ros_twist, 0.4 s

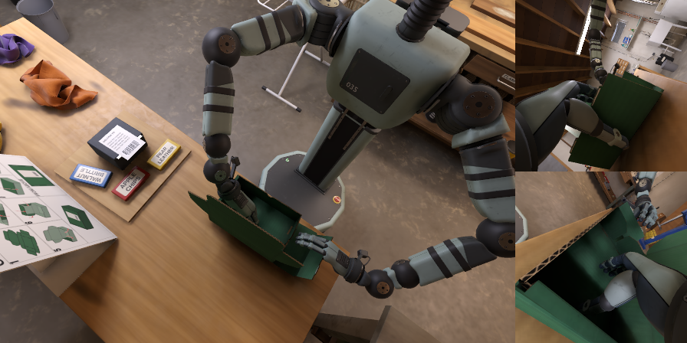R 513 -60 14, 8 2 -100, -10 99 1, 73, tips 11 -4 104, 17 82 106, 3 82 105, -11 83 102. L 478 149 64, 32 -71 -63, 4 67 -74, 81, tips 13 12 103, 18 -89 104, 3 -89 105, -10 -90 102. Base. Camera 726 71 805, -40 -22 -89, -65 75 11

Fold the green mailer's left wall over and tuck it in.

right_twist: {linear: {x: 0.000, y: 0.000, z: 0.000}, angular: {x: 0.00, y: 0.00, z: 0.00}}
right_gripper: {position: 0.073}
right_thumb: {thumb_x: 0.000, thumb_y: 0.000, thumb_z: 0.000}
right_index: {index_x: 0.000, index_y: 0.000, index_z: 0.000}
right_middle: {middle_x: 0.000, middle_y: 0.000, middle_z: 0.000}
right_ring: {ring_x: 0.000, ring_y: 0.000, ring_z: 0.000}
left_twist: {linear: {x: 0.015, y: -0.058, z: 0.063}, angular: {x: 0.45, y: 0.11, z: 0.09}}
left_gripper: {position: 0.081}
left_thumb: {thumb_x: -0.002, thumb_y: -0.003, thumb_z: 0.002}
left_index: {index_x: 0.000, index_y: 0.000, index_z: 0.000}
left_middle: {middle_x: 0.000, middle_y: 0.000, middle_z: 0.000}
left_ring: {ring_x: 0.000, ring_y: 0.000, ring_z: 0.000}
cmd_vel: {linear: {x: 0.000, y: 0.000}, angular: {z: 0.000}}
